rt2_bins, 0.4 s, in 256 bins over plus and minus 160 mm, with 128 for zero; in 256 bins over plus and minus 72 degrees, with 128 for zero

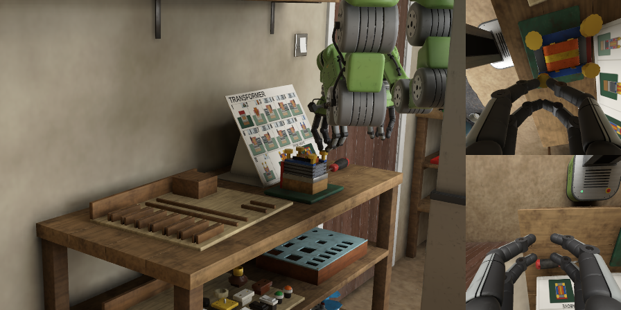R 332 -505 135, 0 0 -100, 0 100 0, 22, tips 18 -19 147, 18 19 147, -18 19 147, -18 -19 146. L 362 -208 139, 0 0 -100, 97 -26 0, 9, tips 20 11 145, 18 -13 146, -18 -6 142, -18 4 142. Base. Camera -513 1476 536, 57 -79 -22, -81 -59 2

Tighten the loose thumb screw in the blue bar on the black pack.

0 128 128 128 128 128 128 209 128 128 128 128 128 128 128 128 128 128 128 128 122 130 128 128 129 85 255 128 128 128 128 128 128 128 128 128 128 128 128 128 128 128
